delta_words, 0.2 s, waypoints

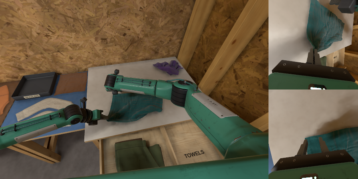R -121 659 562, 1 88 47, 100 -1 0, 40. L -170 656 344, 53 78 33, 84 -54 -5, 3. Base. Head -6 49. Camera 866, 0 75 66, 100 0 0

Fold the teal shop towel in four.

R left 11 down 17 away 6 tipaway 0 L tipaway 0 close 2 B500500500
